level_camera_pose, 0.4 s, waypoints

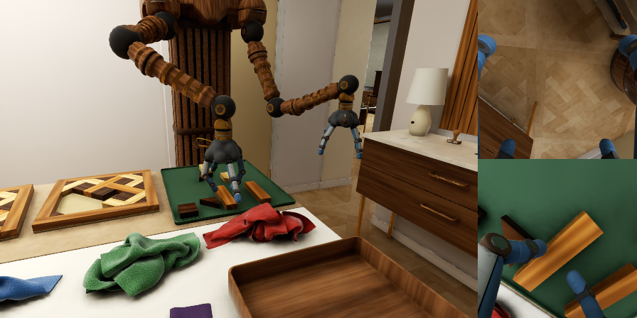R -50 410 901, 0 100 0, 93 0 35, 45, tips 0 -33 179, 144 0 159, 0 32 179, -145 0 159. L 465 349 1193, 0 100 0, -90 0 -43, 195, tips 0 110 179, 110 0 179, 0 -110 179, -110 0 179. Base. Camera 466, 0 32 95, 100 -1 0
R488602475500600500593500535045t500500500i500500500m500500500r500500500 L616587548500600500410500457195t500500500i500500500m500500500r500500500 B500500500

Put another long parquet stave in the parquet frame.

R488609475500600500594500535045i502500498r499500500
